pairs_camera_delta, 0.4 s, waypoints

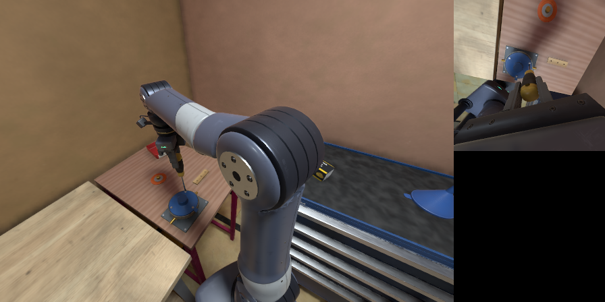R -173 33 545, 0 76 65, -3 -65 76, 31. Base. Camera 612, 0 -77 -64

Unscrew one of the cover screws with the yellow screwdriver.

position x=-1 y=-1 z=+0 rotation rx=-0.2 ry=+41.4 rz=+35.3 grip=-9
